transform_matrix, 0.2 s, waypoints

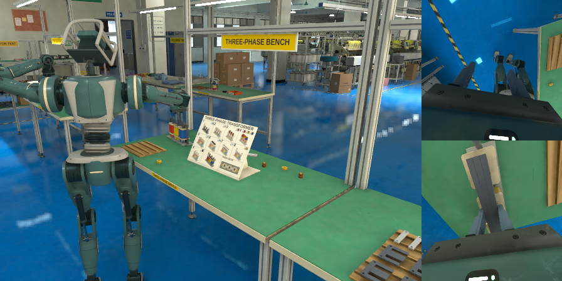R 520 -474 944, 0 0 -100, -38 93 0, 27. L 319 288 1187, 0 0 -100, 0 -100 0, 71. Base. Camera -1709 -305 1506, 94 -17 -30, -18 -98 0
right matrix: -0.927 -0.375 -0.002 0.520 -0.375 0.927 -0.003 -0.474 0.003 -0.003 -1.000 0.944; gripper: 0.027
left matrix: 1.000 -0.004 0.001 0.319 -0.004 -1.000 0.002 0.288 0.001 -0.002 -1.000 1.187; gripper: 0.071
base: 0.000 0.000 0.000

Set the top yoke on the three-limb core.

right matrix: -0.927 -0.375 -0.002 0.520 -0.375 0.927 -0.003 -0.473 0.003 -0.003 -1.000 0.941; gripper: 0.000
left matrix: 1.000 -0.004 0.002 0.318 -0.004 -1.000 0.001 0.289 0.002 -0.001 -1.000 1.188
